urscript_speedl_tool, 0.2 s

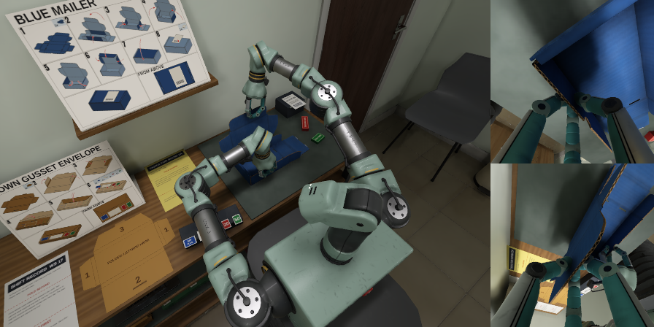R -15 626 777, -17 97 -16, 48 -6 -88, 0, tips 0 -7 146, 6 5 145, -3 6 145. L 39 808 615, 11 98 15, -54 -7 84, 0, tips 0 11 146, 4 -2 146, -5 -2 146. Base. Camera 862, -5 77 64, 100 6 0

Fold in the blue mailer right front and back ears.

speedl(in_tool([-0.047, -0.005, 0.037, 0.10, 0.01, -0.06]), a=5) # right
rq_move(184) # right
set_thumb([0.000, 0.000, 0.000]) # right
set_index([0.000, 0.000, 0.000]) # right
set_middle([0.000, 0.000, 0.000]) # right
speedl(in_tool([0.045, -0.074, -0.011, 0.00, 0.00, -0.04]), a=5) # left
rq_move(176) # left
set_thumb([0.000, 0.000, 0.000]) # left
set_index([0.000, 0.000, 0.000]) # left
set_middle([0.000, 0.000, 0.000]) # left
set_base([0.000, 0.000, 0.00])
